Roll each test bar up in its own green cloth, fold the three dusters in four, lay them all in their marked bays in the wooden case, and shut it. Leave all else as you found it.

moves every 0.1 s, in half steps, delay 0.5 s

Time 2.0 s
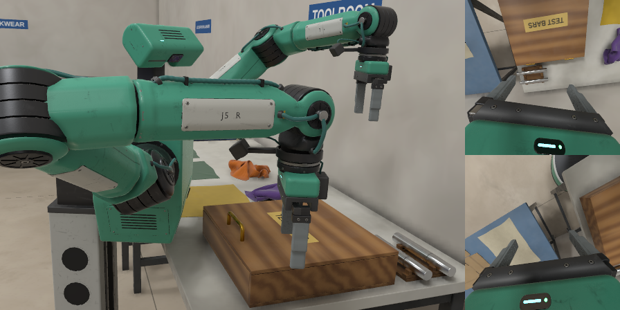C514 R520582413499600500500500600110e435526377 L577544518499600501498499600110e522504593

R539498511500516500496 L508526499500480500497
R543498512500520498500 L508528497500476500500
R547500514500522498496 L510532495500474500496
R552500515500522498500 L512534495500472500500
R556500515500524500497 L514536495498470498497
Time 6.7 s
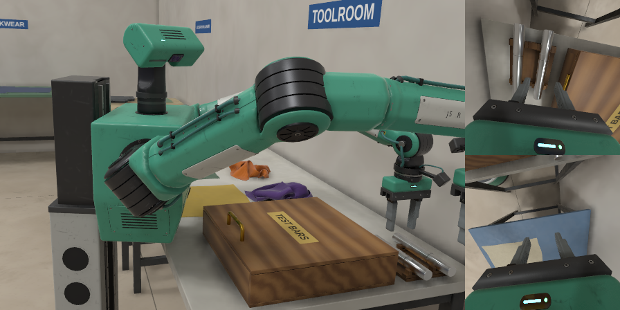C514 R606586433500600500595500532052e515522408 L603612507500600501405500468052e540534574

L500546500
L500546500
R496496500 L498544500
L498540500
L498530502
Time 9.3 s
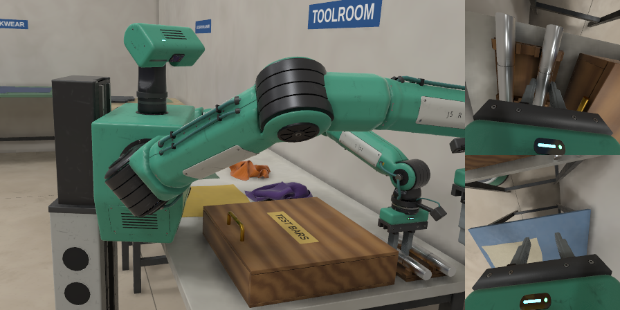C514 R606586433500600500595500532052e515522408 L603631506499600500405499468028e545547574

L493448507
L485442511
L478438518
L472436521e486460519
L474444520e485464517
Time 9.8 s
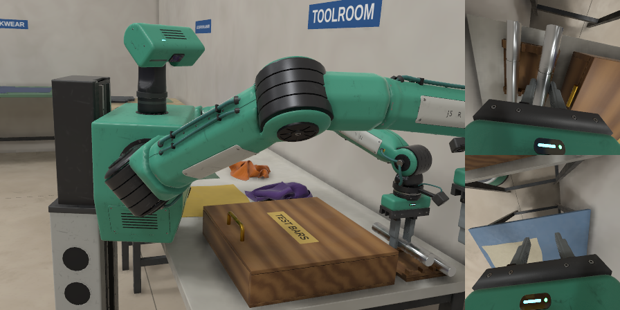C514 R606586433500600500595500532052e515522408 L603622506500600500405500468028e544542575

L477454516
L487470509
hold
hold
hold
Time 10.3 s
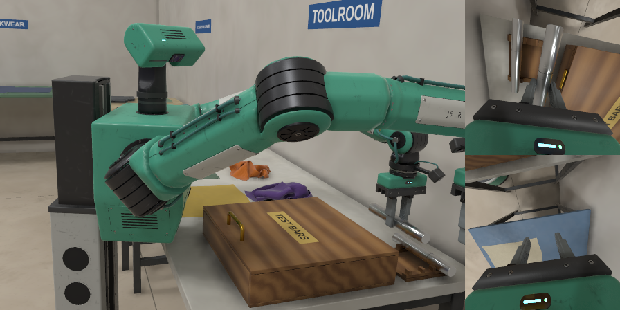C514 R606586433500600500595500532052e515522408 L600609509500600500405500468028e541533580

hold
R502502524 L482492518500504500500
R512508547 L467492535500506500500
R520510566e541520532 L456492550500508500500
R523512574e550548522 L451492559500508500500
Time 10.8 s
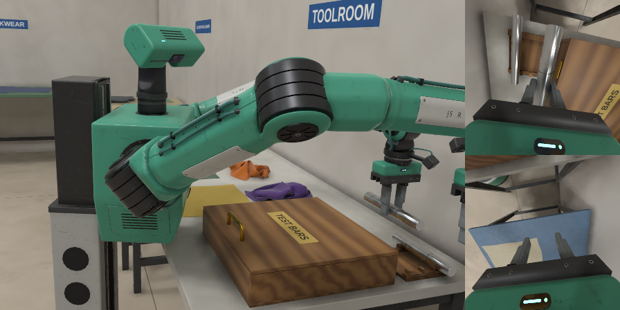C514 R606586433500600500595500532052e515522408 L597603511500600500405500468028e539529583

R523516580e559582513 L443492561500510500500
R519518575e559596511 L439492564500510500500
R510512545e539568509 L436492568500512500500
L436490568500510500500
L456490544500506500500
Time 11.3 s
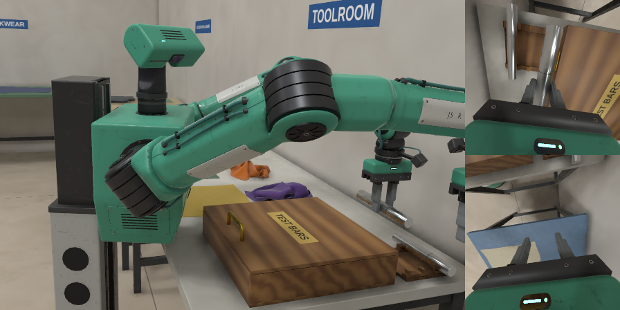C514 R609588441500600500595500532052e519523412 L592604517500600500404500471028e537525590

hold
L498494500
R500500500
hold
hold
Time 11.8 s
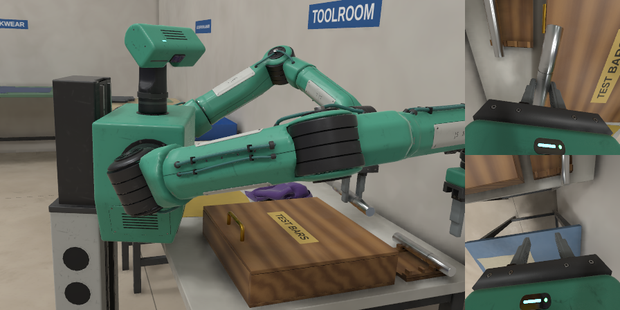C514 R613592455500600500595500532052e529539413 L577604534500600500402500481028e530518610

R494494503 L496490502
R494494503 L496490500
hold
hold
L498492502
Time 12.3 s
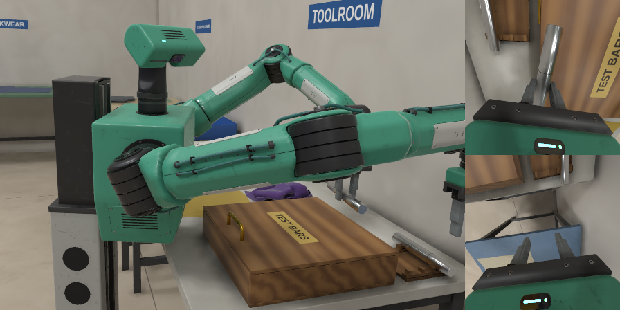C514 R613591455500600500595500532052e529539414 L575604536500600500402500482028e530517613

hold
L489492511500502500500
L474492526500506500500
L458492546500508500500e480490542
L445492559500510500500e471488557
L440492568500510500500e464490567
L436494572500512500500e460496572
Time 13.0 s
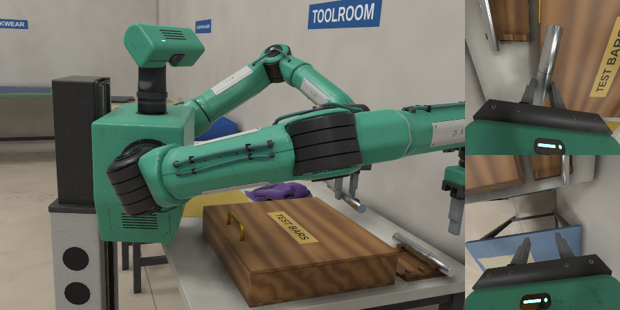C514 R613591455500600500595500532052e529539413 L575603536500600500402500482028e530517613

L436494570500512500500e458500572
L438494566500510500500e458502568
L445494557500510500500e461504560
L456494546500508500500e468506547
L471494531500506500500e479506530
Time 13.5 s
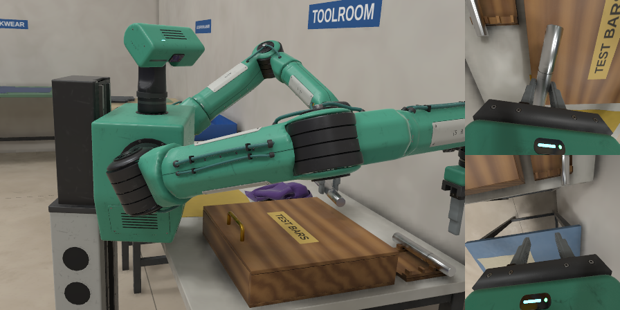C514 R613591455500600500595500532052e529538413 L564603548500600500401500489028e523515625

L487492515e491504513
Le502502500
hold
hold
L496494500
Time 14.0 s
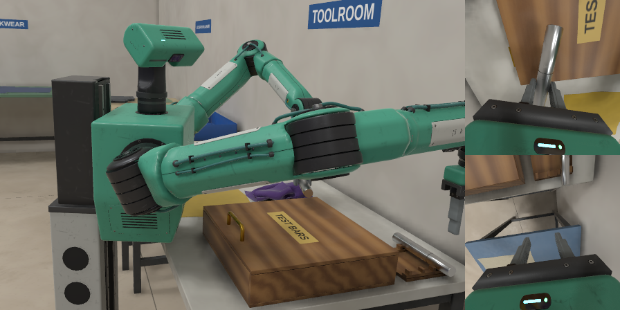C514 R613591455500600500595500532052e529539413 L549603564500600500400500499028e511515643

hold
hold
R496496496500498498500
R497492490500496496500
R497490484500494496500
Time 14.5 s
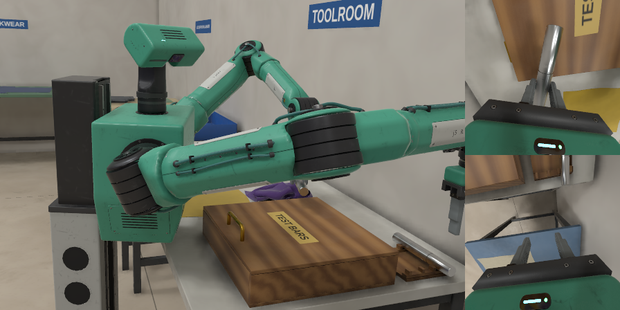C514 R613591455500600500595500532052e529539414 L548603566500600500400500500028e510515645

R496488480501490494500e489490491
R496488476501488492500e485486487
R493486470499486490500e480484484
R493484466499484488500e478486480
R493482463499482488500e472484476
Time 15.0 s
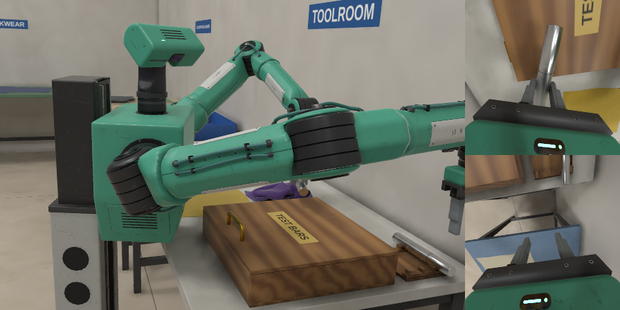C514 R613590455501600500594499534052e528538413 L548603566500600500400500500028e510515645

R490484457497478488500e470484475
R488484453497476486500e463482471
R484484451499474484500e457484466
R479484450499472484500e452486462
R477488448498470482500e448486462
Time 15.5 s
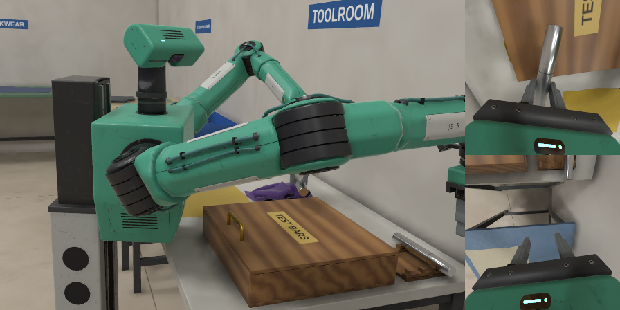C514 R612587448509600500589492544052e522534407 L548604566500600500400500500028e510515645

R475492448496468482500e444490461
R471494450496466480500e440496459
R468498453496464478500e436500458
R462502457498462478500e432504458
R459506464498460476500e430510458
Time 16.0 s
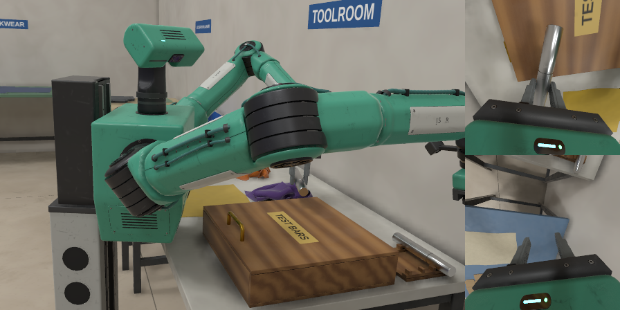C514 R609584435522598502575482564052e510530398 L548603566500600500400500500028e510515645

R455512472498460474500e430520456
R454518484498458472500e430528458
R453520494497456470500e430534460
R453522508497456466500e430544462
R454522522496454460500e435556464
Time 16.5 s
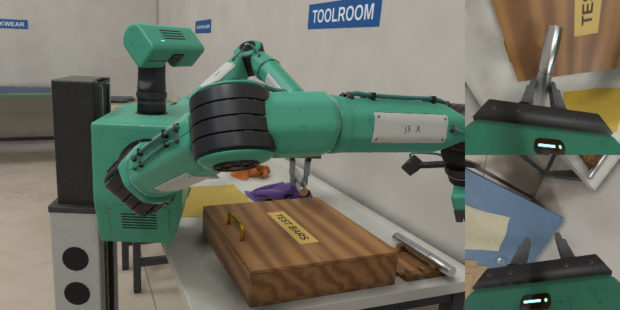C514 R602584422538592510546471584052e492528386 L548603566500600500400500500028e510515645

R457522534494452456500e441566467
R460518544490450451500e447574471
R464512551483450445500e458582476
R471504557475452442500e468584481
R475496556468456437500e475588486
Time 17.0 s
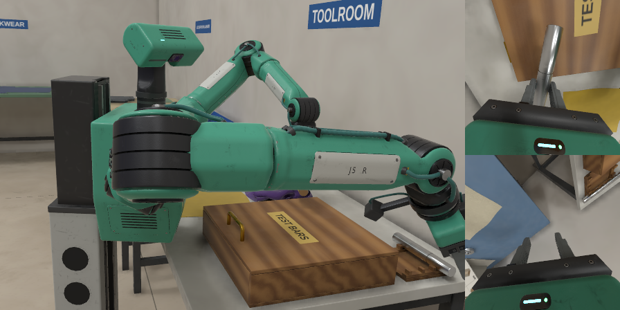C514 R590589418555579528501467594052e471537374 L548603566500600500400500500028e510515645

R477488556464458431500e481600494
R481478556460462429500e490608497
R486474549462472439500e502606504
R495480531477486466500e511592507
R505482512495500494500e523570510
